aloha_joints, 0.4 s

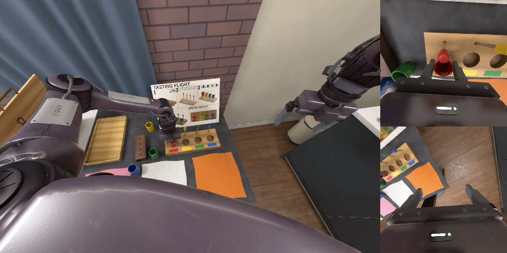R joints -29 135 37 115 -71 34 146, 438 -265 406, 0 0 -100, 0 -100 0, 110. L joints 80 42 -117 96 -57 -11 -17, 430 208 63, 0 0 -100, 36 -93 0, 44. Torso joints 854. Base. Camera 124 17 752, 53 14 -84, 25 -97 0
[1.392, 0.729, -2.041, 1.671, -0.993, -0.191, -0.288, 0.40, -0.498, 2.360, 0.651, 2.000, -1.243, 0.599, 2.549, 1.00, 0.854, 0.000, 0.000, 0.000]

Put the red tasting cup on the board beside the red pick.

[1.375, 0.720, -2.045, 1.651, -0.978, -0.195, -0.298, 0.36, -0.498, 2.360, 0.651, 2.000, -1.243, 0.599, 2.549, 1.00, 0.854, 0.000, 0.000, 0.000]
